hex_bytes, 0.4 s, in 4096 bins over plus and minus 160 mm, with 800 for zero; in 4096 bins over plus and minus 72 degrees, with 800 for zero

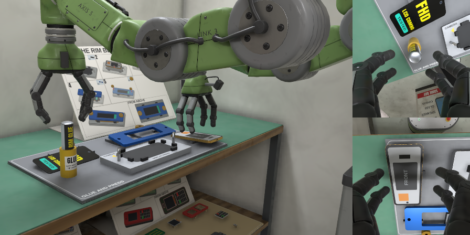R 75 283 1052, 7 99 -7, -64 -1 -77, 88, tips 18 -54 147, 18 50 147, -18 50 147, -18 -50 147. L -233 191 760, 0 100 0, 91 0 41, 64, tips 18 44 147, 18 -36 147, -18 -36 147, -18 36 147. Base. Camera 1192, 1 24 97, 100 -4 0

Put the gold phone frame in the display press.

7ED7EE80080080080052C80080B80B8007FC8008007FC8008008038007F88067FD800800800B5C80074A80080086480180086480180079C802800800800
